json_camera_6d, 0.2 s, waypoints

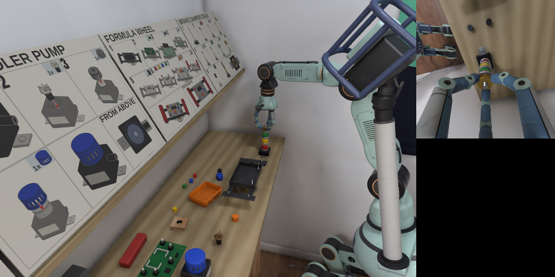R 261 -55 1366, 3 90 43, -44 -38 82, 23, tips 0 -20 146, 17 9 145, -17 10 146. Base. Camera 691, -4 -90 -43
{"arm": {"position": [0.261, -0.055, 1.366], "rotation": [-0.898, 0.216, -0.383, -0.439, -0.377, 0.815], "gripper": 0.023, "thumb": [0.000, -0.020, 0.146], "index": [0.017, 0.009, 0.145], "middle": [-0.017, 0.010, 0.146]}, "base": [0.000, 0.000, 0.000]}

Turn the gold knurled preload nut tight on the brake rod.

{"arm": {"position": [0.260, -0.056, 1.365], "rotation": [-0.926, -0.134, 0.354, 0.377, -0.410, 0.830], "gripper": 0.009, "thumb": [0.000, -0.009, 0.140], "index": [0.004, 0.001, 0.138], "middle": [-0.003, 0.000, 0.138]}, "base": [0.001, 0.000, 0.000]}
